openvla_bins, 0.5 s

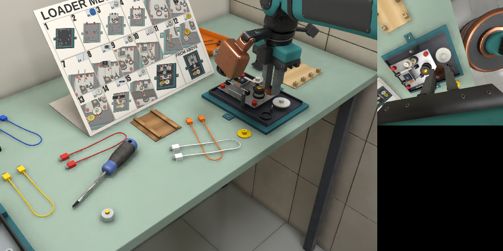R 199 -94 1004, 0 79 61, 52 52 -68, 22. Base. Camera 1460, 0 -80 -61

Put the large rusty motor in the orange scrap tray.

146 58 191 129 185 171 0 128 128 128
